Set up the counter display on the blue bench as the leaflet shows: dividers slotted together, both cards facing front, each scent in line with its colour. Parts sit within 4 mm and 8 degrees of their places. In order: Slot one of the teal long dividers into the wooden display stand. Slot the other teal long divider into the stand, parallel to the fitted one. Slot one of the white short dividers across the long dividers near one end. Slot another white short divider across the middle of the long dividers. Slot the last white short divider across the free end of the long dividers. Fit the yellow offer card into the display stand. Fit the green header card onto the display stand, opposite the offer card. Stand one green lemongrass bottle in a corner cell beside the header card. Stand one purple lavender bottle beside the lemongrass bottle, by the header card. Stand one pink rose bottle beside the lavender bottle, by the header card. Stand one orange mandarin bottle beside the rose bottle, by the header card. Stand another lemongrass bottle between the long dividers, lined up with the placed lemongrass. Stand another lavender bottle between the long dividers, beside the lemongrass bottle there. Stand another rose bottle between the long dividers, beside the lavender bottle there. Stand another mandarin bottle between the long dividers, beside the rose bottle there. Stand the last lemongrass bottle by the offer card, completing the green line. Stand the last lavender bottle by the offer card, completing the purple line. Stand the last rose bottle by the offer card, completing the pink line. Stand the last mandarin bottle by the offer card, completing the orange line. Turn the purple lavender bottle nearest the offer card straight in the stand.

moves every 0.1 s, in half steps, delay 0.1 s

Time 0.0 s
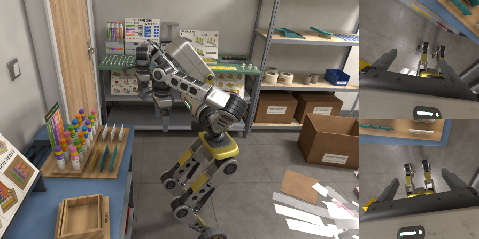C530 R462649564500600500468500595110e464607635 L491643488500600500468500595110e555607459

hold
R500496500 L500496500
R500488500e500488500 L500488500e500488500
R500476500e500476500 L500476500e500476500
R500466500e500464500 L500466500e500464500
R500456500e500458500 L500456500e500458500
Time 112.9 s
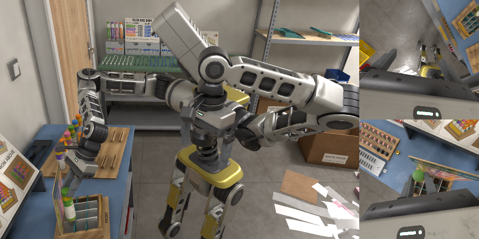C530 R420667405459582460430500571027e419605494 L521597378500600500432500574110e591561377

R494516492
hold
hold
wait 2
R496506500502498500500
R494514500
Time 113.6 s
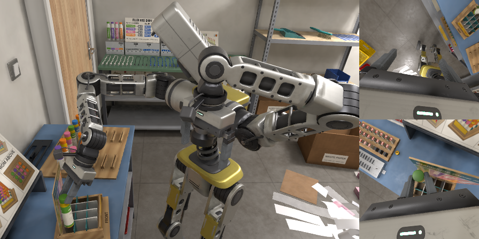C530 R419669404460582460429500571027e419607493 L521597378500600500432500574110e591561377

R496528500
R498536500
R500540500e502512492
R500540500e502514490
R500538500
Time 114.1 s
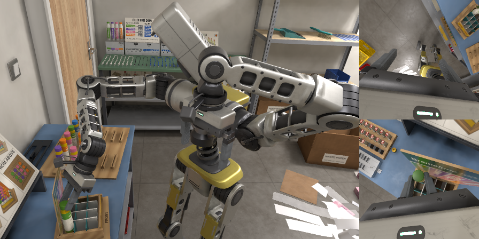C530 R418679404460582460429500570027e420611492 L521597378500600500432500574110e591562378

R502536500
R502526500
R500516500502500500510
R498506500502500500505
hold
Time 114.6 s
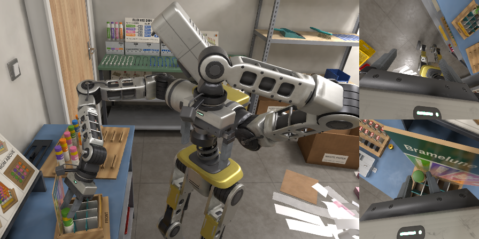C530 R418685404460583460429499570033e420614490 L521597378500600500432500574110e591561377

hold
hold
hold
R504488504
R508474510500500500512
R510458522
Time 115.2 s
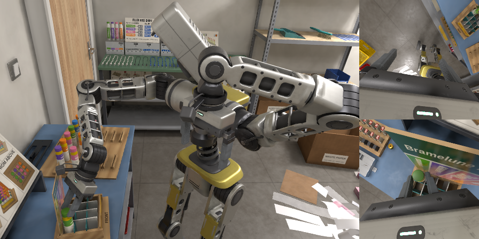C530 R419682405460583461429499570044e420613492 L521597378500600500432500574110e591561377

R509452536
R499460560e489472562
R488476582500498500500e490482588
R482488598500494500500e494486610
R478492604500492500500
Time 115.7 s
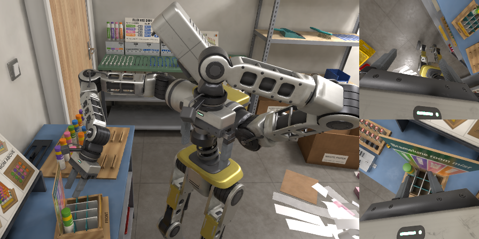C530 R418674423461582459428499569044e418608511 L521597378500600500432500574110e591562377

R478492604500492500500
R478492604500492500500
R480492604500490500500
R478492604500490500500
R478492604500492500500
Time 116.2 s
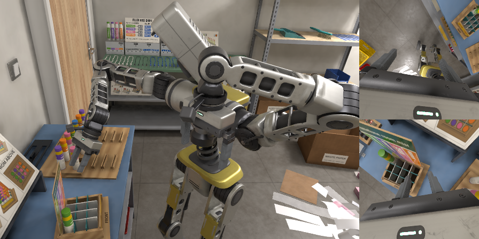C530 R412671451464582456422500562044e427609545 L521597378500600500432500574110e591561377

R478494606500492500500
R478494606502492500500
R478494606502492500500
R478494604500490500500e600530576
R478496606500490500500e599532562
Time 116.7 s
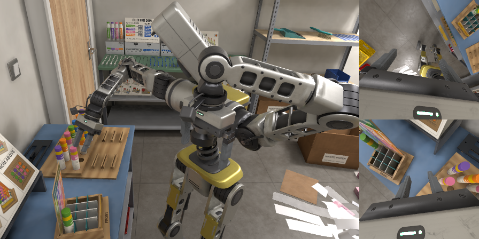C530 R407669479468582453417500556044e451616571 L521597378500600500432500574110e591561377

R478496606500490500500
R478496606502488500500
R480498604502488500500e571512527
R480498604500488500500e562518519
R478498604500488500500e550518513
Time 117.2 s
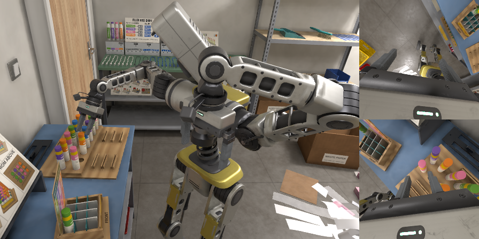C530 R402668507473582450412500548044e472621581 L521597378500600500432500574110e591561377

R478498604500486502500e538516507
R478500604500488502500e526512503
R480502606502490500500e516508502
R480504604502490500500e504506500
R480508602500490500500e496506498
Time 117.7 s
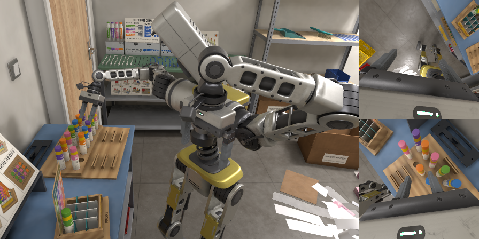C530 R396669535478582447408500539044e479624582 L521597378500600500432500574110e591561377

R480518590500492502500e488508496
R483530574502492502500
R491534546502494500500
R496530520
R498518506
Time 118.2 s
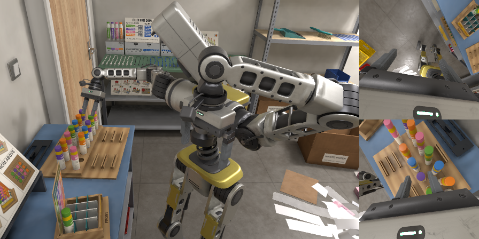C530 R393675551481582446406500533044e476626581 L521597378500600500432500574110e591561377

hold
R500502500
hold
hold
R500510500
R500520498
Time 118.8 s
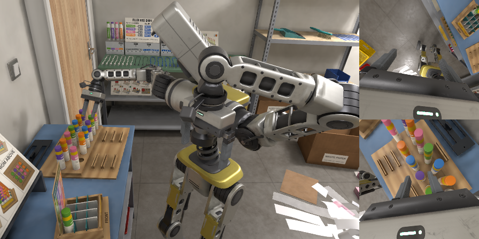C530 R393676552481582446406500533044e476626581 L521597378500600500432500574110e591561377

R498532496
R498540494
R498536494
R500528496
hold
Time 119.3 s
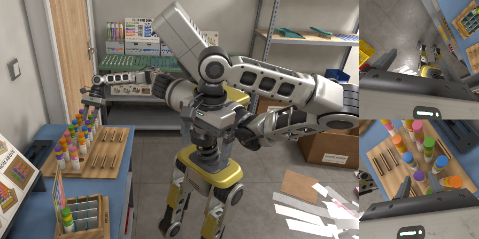C530 R393685551481582446406500533044e474628580 L521597378500600500432500574110e591561377

R500504500
hold
R500500500500500500479
hold
hold
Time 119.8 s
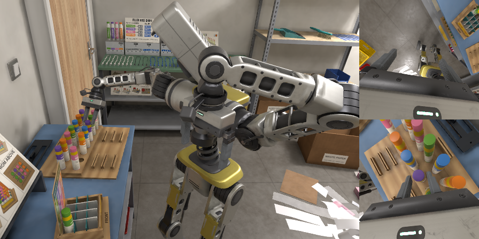C530 R393686550481582446406500533027e474628580 L521597378500600500432500574110e591561377

hold
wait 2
R500486500
R500472500
R504456500
R512444500
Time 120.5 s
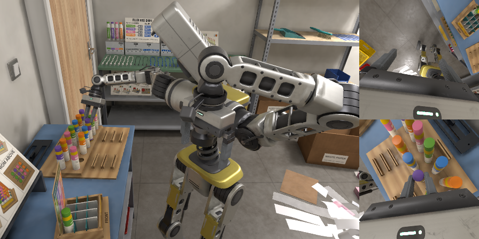C530 R393681550481582446406500533027e475627580 L521597378500600500432500574110e591561377

R536434499
R560432495500502500500
R570434475498504500500e574494511
R567442451498506500500e564500505
R548460423498508500500
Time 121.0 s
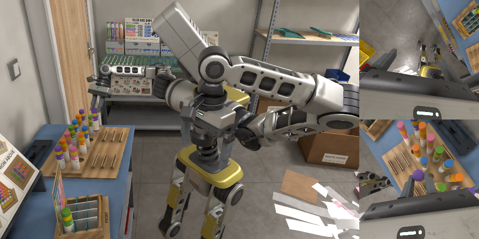C530 R407664545479582447407499536027e490624583 L521597378500600500432500574110e591561377

R532478401500508500500
R518490388500508500500
R510498386498508500500
R508500386498508500500e456492499
R508500388498508500500e442488495
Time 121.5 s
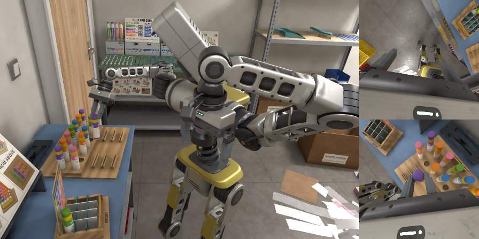C530 R412661517474582449410499543027e487621583 L521597378500600500432500574110e591561377

R508500388498508500500e430488491
R508500388500508498500e414486486
R508500386500508500500e402484478
R510500386498508500500e391480462
R512502388498508498500e387482450
